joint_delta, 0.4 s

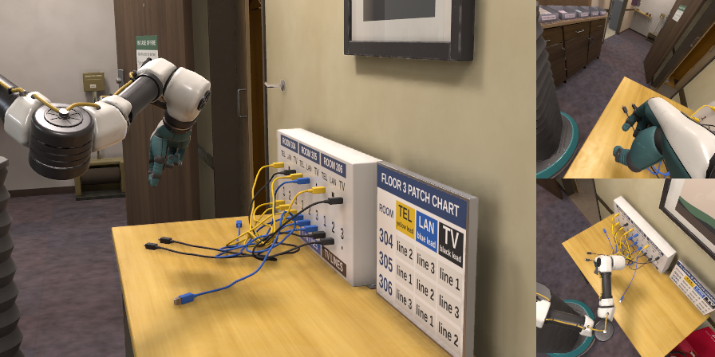R joints 7 63 117 99 -83 -25, 362 -295 209, -23 13 -96, 51 86 0, 16, tips 15 25 124, 15 68 125, 7 43 74, -10 40 66, -21 39 60. Torso joints 444. Base. Camera -529 -1517 496, 70 69 -19, 70 -71 -2

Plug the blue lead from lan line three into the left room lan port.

R500500499500500500499t500499500i500500500m500500500r500500500l500500500 B491444548
